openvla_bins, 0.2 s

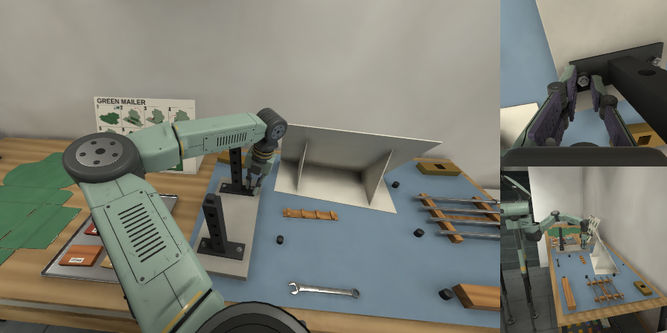R 9 67 667, -18 72 67, -93 -35 12, 17. Base. Camera 558, 0 -75 -66

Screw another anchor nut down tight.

126 128 127 144 68 71 37 128 128 128
